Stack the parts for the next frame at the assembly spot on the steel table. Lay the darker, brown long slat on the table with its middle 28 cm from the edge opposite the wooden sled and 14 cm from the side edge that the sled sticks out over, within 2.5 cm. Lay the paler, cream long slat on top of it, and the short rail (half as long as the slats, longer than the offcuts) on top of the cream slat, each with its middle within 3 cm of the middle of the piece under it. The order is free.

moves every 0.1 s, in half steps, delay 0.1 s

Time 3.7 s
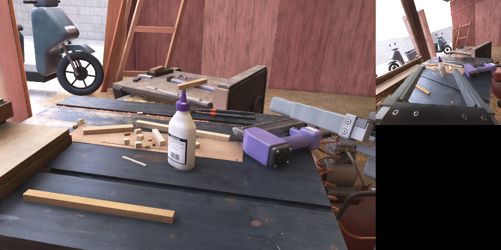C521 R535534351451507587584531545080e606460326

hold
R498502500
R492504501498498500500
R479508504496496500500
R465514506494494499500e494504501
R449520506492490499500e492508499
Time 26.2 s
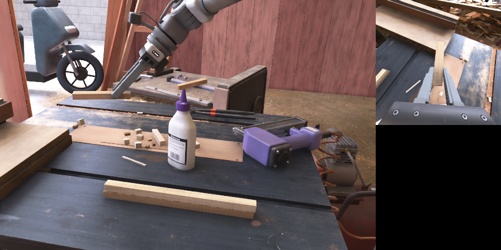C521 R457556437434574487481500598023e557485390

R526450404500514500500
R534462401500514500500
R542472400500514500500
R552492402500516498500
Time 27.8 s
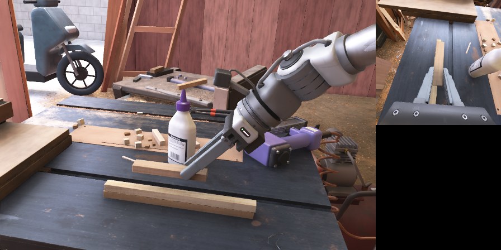C521 R502574379433574511516500599023e596481323

hold
hold
hold
hold
R500510500
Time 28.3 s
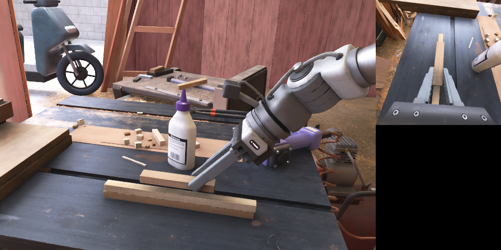C521 R504577377434574511517500599023e599484320

R500518500
R500522500
R500516500
R500510500
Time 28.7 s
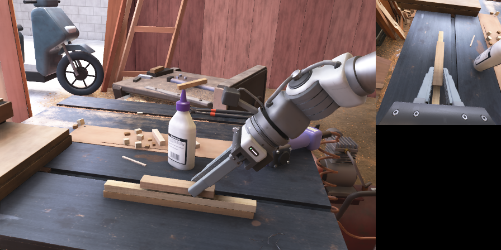C521 R504580377434574511517500599023e598487320

R500504500500500500514
hold
hold
hold
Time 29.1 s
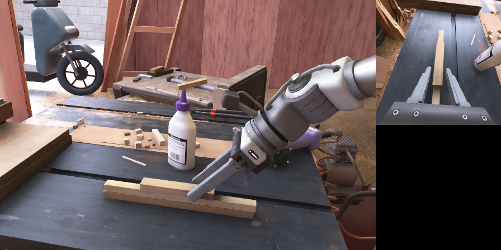C521 R504581377434574511517500599037e598488320

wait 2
R506484499
R512466497500500500508
R523444497
R531430496500500500511
R535424494
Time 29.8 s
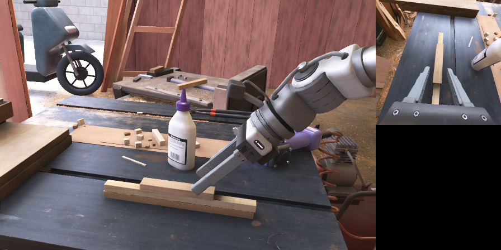C521 R506575377434574511517500599045e601482320

R533426494500500500504e544426503
R527442495
R519460496
R510480499
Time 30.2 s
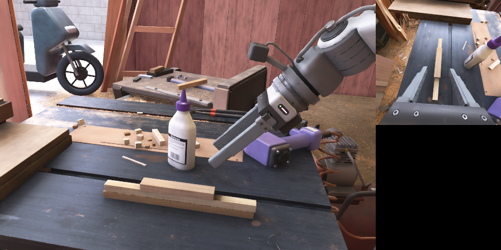C521 R513561375433574511517500599057e609468320

hold
hold
hold
hold
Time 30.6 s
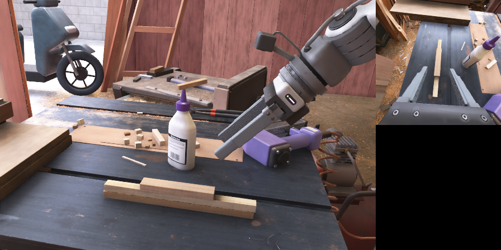C521 R514559375434574511517500599057e610465321

hold
hold
hold
hold
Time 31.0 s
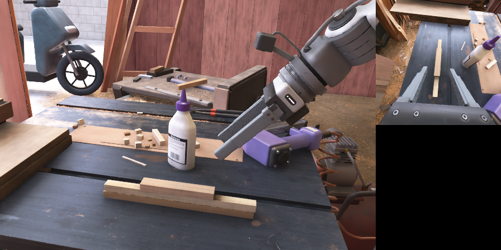C521 R514559375434574511517500599057e610465321

hold
hold
hold
hold
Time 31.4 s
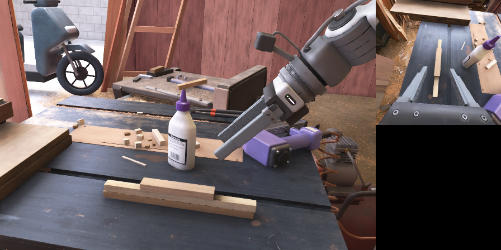C521 R514559375434574511517500599057e610465321

done
